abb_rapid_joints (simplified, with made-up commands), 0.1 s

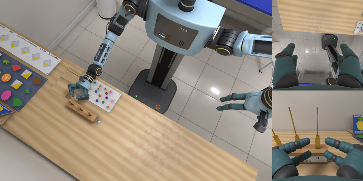R joints -9 27 -6 85 47 15 70, 563 -362 88, 100 -4 -5, -4 -100 0, 30, tips 19 -23 109, 19 23 109, -19 23 109, -19 -23 109. L joints 164 52 -137 89 128 -110 116, 404 341 528, 0 0 -100, 0 -100 0, 112, tips 19 66 131, 19 -66 131, -19 -66 131, -19 66 131. Torso joints 780. Base. Camera 716 68 1078, -36 -12 -93, -47 88 6
T_ROB_R: MoveAbsJ [-9.4,26.6,-6.0,84.6,47.2,15.0,70.0], v10, fine, tool0;
T_ROB_R: g_MoveTo 30.2;
T_ROB_R: Set_thumb [18.5,-23.3,109.0];
T_ROB_R: Set_index [18.6,23.1,109.2];
T_ROB_R: Set_middle [-18.6,22.5,109.1];
T_ROB_R: Set_ring [-18.6,-23.0,109.2];
T_ROB_L: MoveAbsJ [164.3,52.5,-136.7,89.0,128.2,-109.7,115.6], v10, fine, tool0;
T_ROB_L: g_MoveTo 111.7;
T_ROB_L: Set_thumb [18.6,66.1,131.0];
T_ROB_L: Set_index [18.6,-66.1,131.0];
T_ROB_L: Set_middle [-18.6,-66.1,131.0];
T_ROB_L: Set_ring [-18.6,66.1,131.0];
Set_torso [780.0];
Set_base [0.0,0.0,0.0];

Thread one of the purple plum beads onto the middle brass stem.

T_ROB_R: MoveAbsJ [-16.4,18.9,5.2,96.2,47.3,-1.5,62.6], v500, fine, tool0;
T_ROB_R: g_MoveTo 30.5;
T_ROB_R: Set_thumb [18.5,-24.0,108.9];
T_ROB_R: Set_index [18.6,23.2,109.2];
T_ROB_R: Set_middle [-18.6,22.8,109.2];
T_ROB_R: Set_ring [-18.6,-23.0,109.4];
T_ROB_L: MoveAbsJ [164.2,52.4,-136.7,88.9,128.2,-109.7,115.5], v10, fine, tool0;
Set_base [-0.1,0.0,0.0];
